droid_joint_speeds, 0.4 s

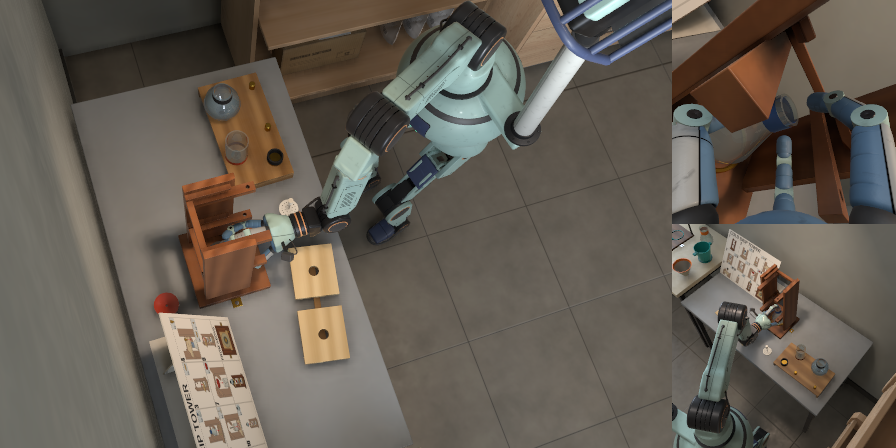R joints -19 63 101 32 -77 53, 645 109 126, 97 -20 -12, -11 -86 50, 55, tips 0 -36 146, 30 17 146, -31 18 146. Torso joints 280. Base. Camera 938 578 1945, -28 -21 -94, -85 51 14

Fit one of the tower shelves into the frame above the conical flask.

[-0.23, -0.09, 0.48, 0.17, -0.28, 0.18, 0.61, 0.000, 0.000, 0.000, -0.001, 0.003, 0.000, 0.000, 0.000, 0.000, 0.000, 0.000, 0.000, 0.000]
